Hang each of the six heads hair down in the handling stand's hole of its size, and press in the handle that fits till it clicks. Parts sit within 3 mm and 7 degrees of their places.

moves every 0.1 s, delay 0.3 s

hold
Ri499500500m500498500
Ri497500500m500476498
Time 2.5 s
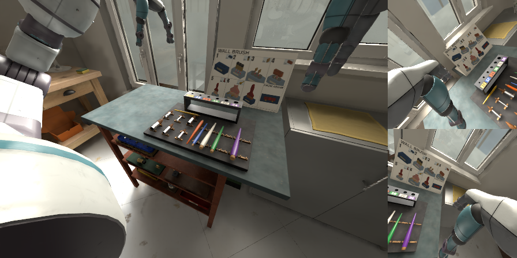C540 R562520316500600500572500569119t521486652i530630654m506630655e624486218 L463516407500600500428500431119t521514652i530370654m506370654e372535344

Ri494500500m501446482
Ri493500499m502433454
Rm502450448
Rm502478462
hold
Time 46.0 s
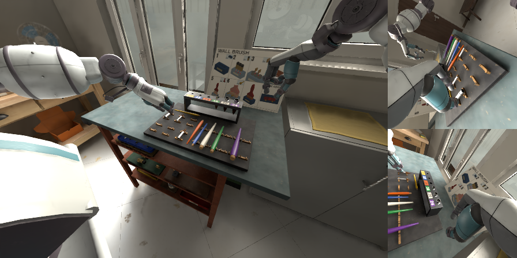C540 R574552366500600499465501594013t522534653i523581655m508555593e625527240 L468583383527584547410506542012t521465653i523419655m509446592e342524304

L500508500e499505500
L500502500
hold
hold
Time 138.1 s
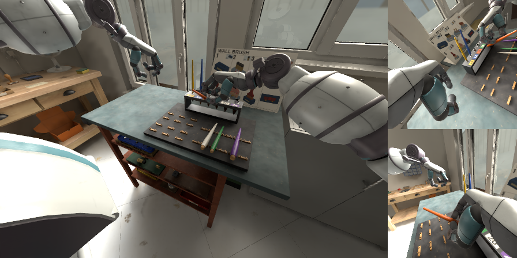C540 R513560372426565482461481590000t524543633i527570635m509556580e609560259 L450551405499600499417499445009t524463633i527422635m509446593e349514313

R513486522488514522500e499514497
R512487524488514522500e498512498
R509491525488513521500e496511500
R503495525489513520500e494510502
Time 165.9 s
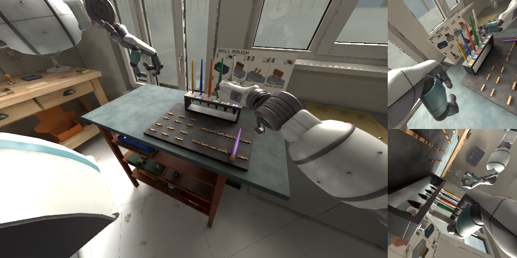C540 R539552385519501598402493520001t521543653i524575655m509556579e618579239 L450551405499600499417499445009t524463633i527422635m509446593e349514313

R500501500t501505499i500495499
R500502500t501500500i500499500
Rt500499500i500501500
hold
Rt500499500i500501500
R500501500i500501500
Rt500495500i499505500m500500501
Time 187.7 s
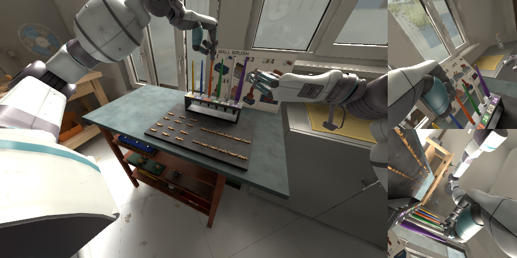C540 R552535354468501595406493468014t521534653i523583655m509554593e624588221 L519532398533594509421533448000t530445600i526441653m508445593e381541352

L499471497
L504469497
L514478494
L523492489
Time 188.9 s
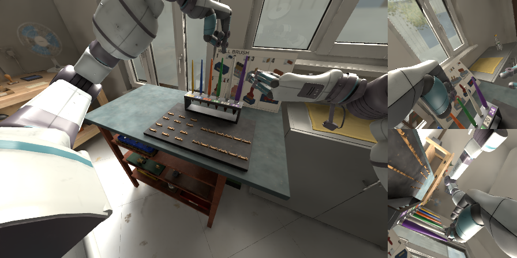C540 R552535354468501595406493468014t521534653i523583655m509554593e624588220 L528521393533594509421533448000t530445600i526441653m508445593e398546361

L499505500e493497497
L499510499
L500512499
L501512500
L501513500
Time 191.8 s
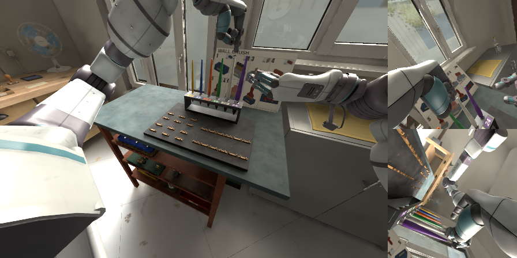C540 R552535354468501595406493468014t521534653i523583655m509554593e624588220 L538519388533594509421533448000t530445600i526440654m508445593e408547366

L501513500
L502517501i500501500
L503522502
L504525503
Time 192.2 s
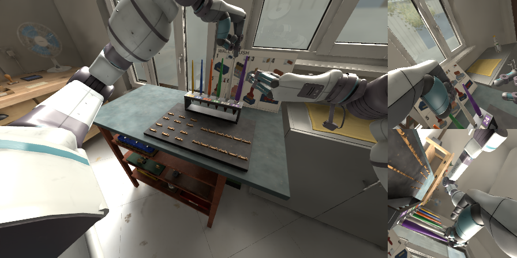C540 R552535354468501595406493468014t521534653i523583655m509554593e624588220 L539523387534594509421534448000t530445600i526440654m508445593e406549365

L505526504
L505524505
L505517505
L504508505
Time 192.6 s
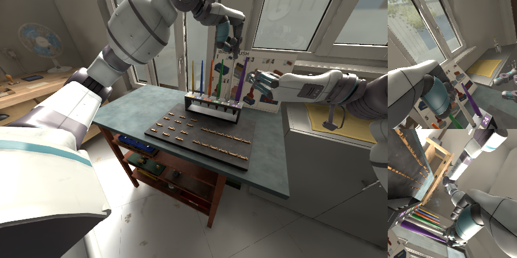C540 R552535355468501595406494468014t521534653i523583655m509554593e625588221 L539524388535593510422535448000t530445600i526441654m508445593e405549365

L504493503i500499500
L506480500i500499500
L514480493
L521489486
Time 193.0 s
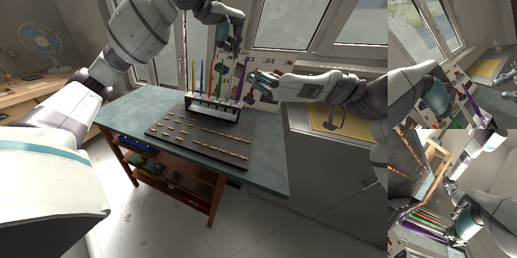C540 R552535354468501595406493468014t521534653i523583655m509554593e624588221 L539523387534594509421534448000t530445600i526441654m508445593e408549365

L521498487e523499507
L516501492e514498504
L507500497
hold
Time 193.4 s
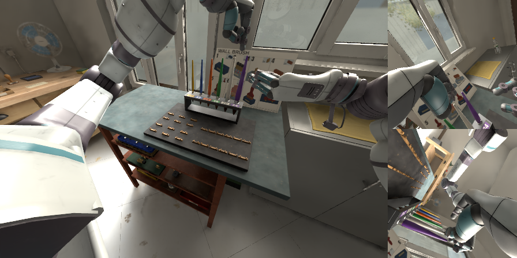C540 R552535354468501595406493468014t521534653i523583655m509554593e624588221 L545517384533594509421533448000t530446600i526440654m508445593e418548369

L500500499
hold
hold
hold
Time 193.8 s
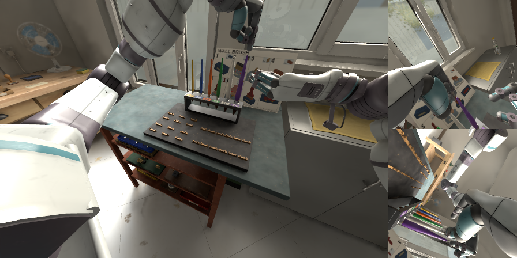C540 R552535354468501595406493468014t521534653i523583655m509554593e624588220 L548517382533594509421533448000t530446600i526440654m508445593e420548369

hold
Rt500498500i500502500 L499505500
Rt500495500i499505500 L499510500
Rt500491500i499508500 L499513500
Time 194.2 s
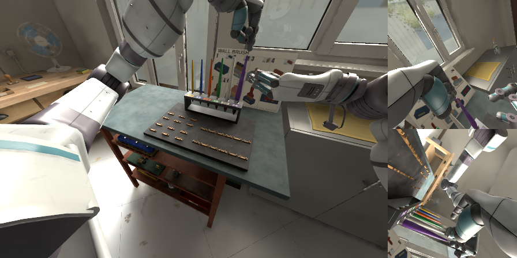C540 R552535354468501595406493468014t521534653i523583655m509554593e624588220 L548517382533594509421533448000t530446600i526440654m508445593e420548369

Rt500490500i498510500 L500512501
Rt500489500i499511499 L501513501
Rt500489500i499511499 L502517501
Rt500488500i500511500 L503522502i500499500
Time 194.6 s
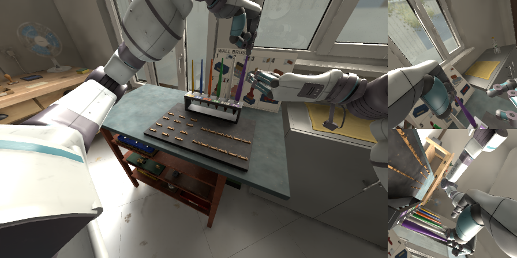C540 R552535354468501595406493468026t521526653i522590655m509554593e624588220 L548521382534594509421534448000t530446600i526440654m508445593e418549369

Rt500488500i500511500 L504525503499500502500
hold
L505524504
L505516504i500501500
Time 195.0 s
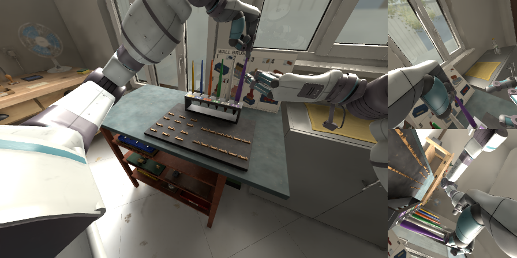C540 R552535355468501595406494468046t521512653i521604655m509554593e625588221 L548522382535593510422535448000t530446600i526440654m508445593e417551369

L504506504
L502490503i499500500
L496474500i500501500
L483463491e499481501
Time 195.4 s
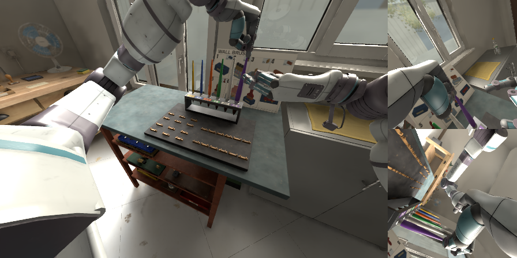C540 R552535354468501595406493468053t521508653i521608654m509554593e624588221 L548521382534594509422534448000t530446600i526440654m508445593e418550369

L469464482e485480497
L460472478e476486494
L458481478i500501500e469491491
L462486480
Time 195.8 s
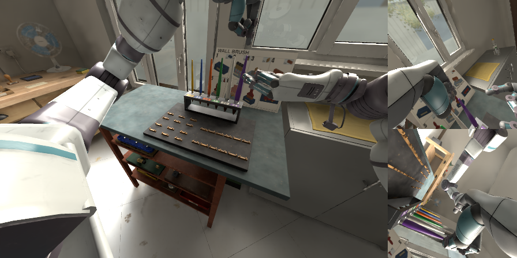C540 R552535354468501595406493468053t521508653i521608654m509554593e624588220 L542509379533594509421533448000t530445600i526440654m508445593e417544369

L467488482i500501500
L476491486
L484494491
L493498496
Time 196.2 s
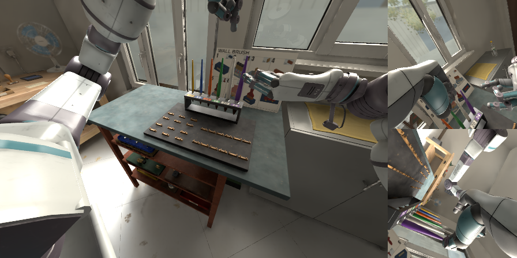C540 R552535354468501595406493468053t521508653i521608654m509554593e624588220 L526502370533594509421533448000t530445600i526440654m508445593e405540365

hold
hold
L500500500
hold
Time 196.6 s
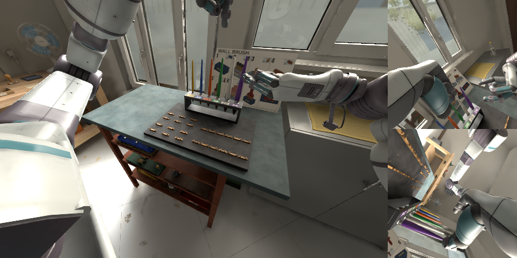C540 R552535354468501595406493468053t521508653i521608654m509554593e624588220 L521501367533594509421533448000t530445600i526441654m508445593e402539363

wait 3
Lt499500509i499490503m500501505
Lt497510535i497468506m499498525
Lt494538552i500448503m498473550
Lt493560543i503443498m498433554
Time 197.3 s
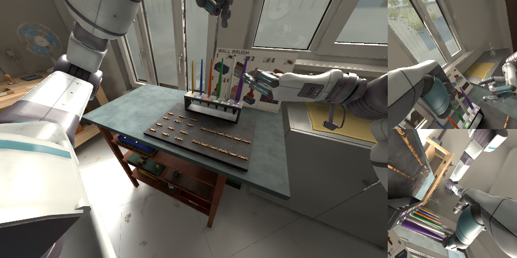C540 R552535354468501595406493468053t521508653i521608654m509554593e624588220 L521501367533594509421532448000t530445601i526439654m508445594e402539363

Lt495559519i505460495m499436535
Lt498534502i505476495m500455511
Lt499515497i503490497m500478500
hold
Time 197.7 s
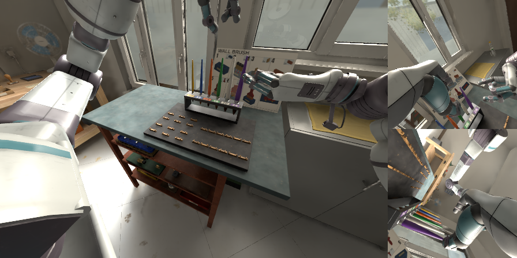C540 R552535354468501595406493468053t521508653i521608654m509554593e624588220 L521501367533594509421532448092t522498655i527380656m506391654e402539363

hold
hold
Lt500501500
hold
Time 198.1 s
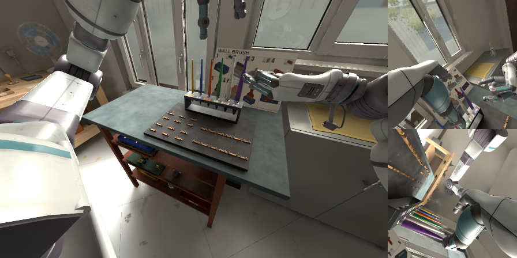C540 R552535354468501595406493468053t521508653i521608654m509554593e624588220 L521501367533594509421532448119t521513652i530375655m506370654e402539363

hold
hold
hold
hold
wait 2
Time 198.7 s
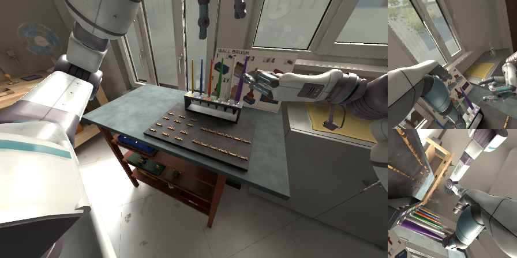C540 R552535354468501595406493468053t521508653i521608654m509554593e624588220 L521501367533594509421532448119t521514652i530375655m506370654e402539363

hold
hold
hold
hold
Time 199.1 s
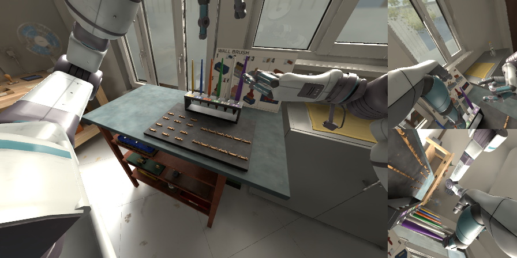C540 R552535354468501595406493468053t521508653i521608654m509554593e624588220 L521501367533594509421532448119t521514652i530375655m506370654e402539363

hold
hold
hold
hold
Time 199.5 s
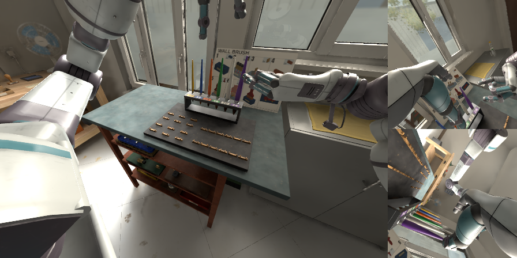C540 R552535354468501595406493468053t521508653i521608654m509554593e624588220 L521501367533594509421532448119t521514652i530375655m506370654e402539363

done
